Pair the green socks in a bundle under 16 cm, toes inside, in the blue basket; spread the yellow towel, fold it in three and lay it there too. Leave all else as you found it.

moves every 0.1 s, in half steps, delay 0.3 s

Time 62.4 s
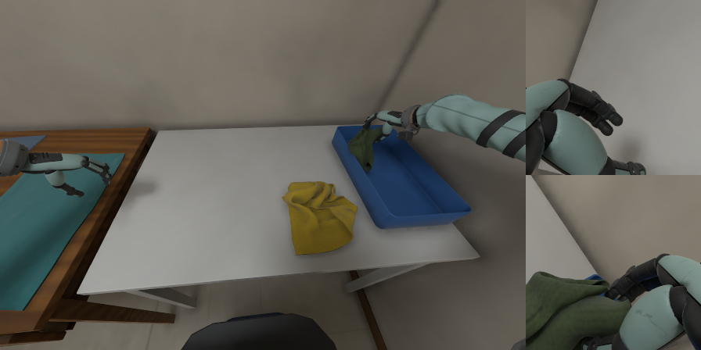C550 R591588368495597522462478590040t512513604i518565605m503565605e623540268 L401585312501600499429500430041t513488605i518434606m503434605e365545227 E494537

R424494420494462496500
R424496420494460496500
R424498422494460496500
R426504423494462496500e498494502
R430510423494462496500
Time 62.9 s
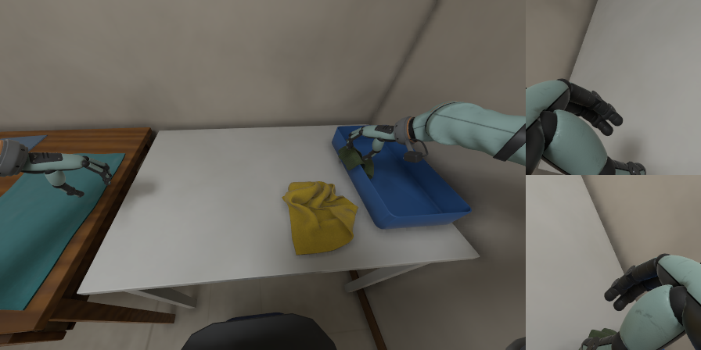C550 R571586345494599516433484572040t512513604i518566605m503566605e627535259 L401585312501600499429500430041t513488605i518434606m503434605e365545227 E494537

R434518425494462496500
R436522427494460496500
R436522427494460496500
R436524427494462496500
R439526429494464496500
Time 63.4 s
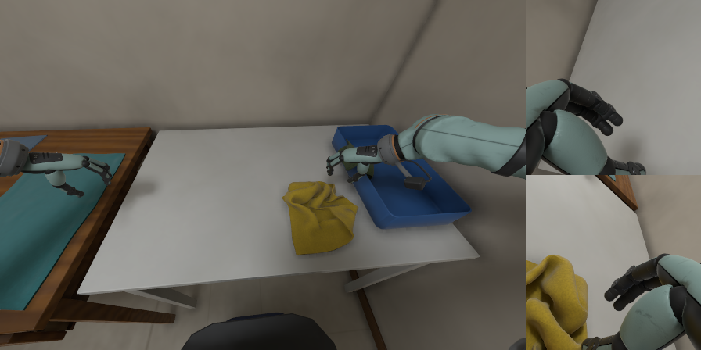C550 R553589323494599509411491545040t512513604i518566605m503566605e627534259 L401585312501600499429500430041t513488605i518434606m503434605e365545227 E494537

R443530433496466496500
R447532436496468496500
R453532444496472498500
R462530454496478498500
R470524465498484498500e483522531
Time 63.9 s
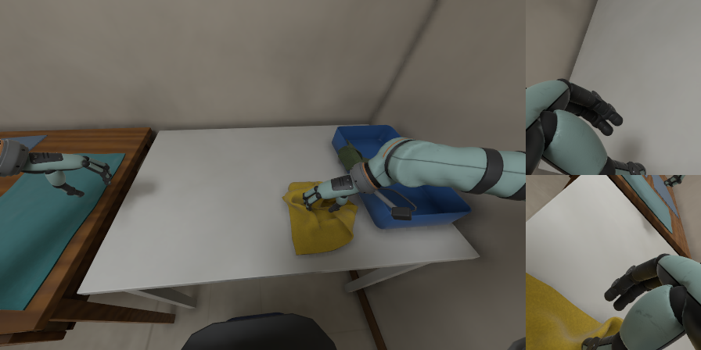C550 R537597303497600503401497512040t512513604i518566605m503566605e624540266 L401585312501600499429500430041t513488605i518434606m503434605e365545227 E494537

R481516475500490500500e487512521
R489508484500494500500
hold
hold
R502498498
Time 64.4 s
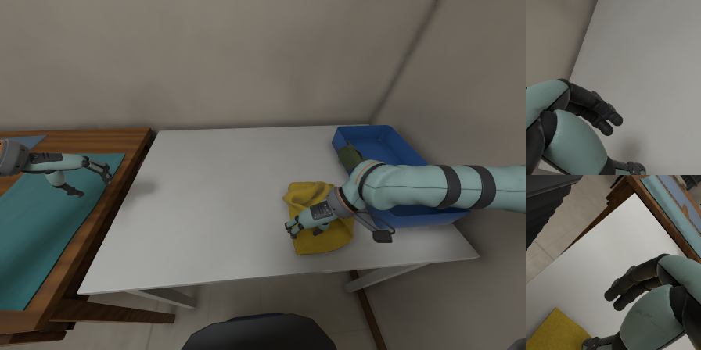C550 R528605291499600501400499493040t512513604i518566605m503566605e619546275 L401585312501600499429500430041t513488605i518434606m503434605e365545227 E494537

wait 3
R502500500
hold
R502498500
hold
hold
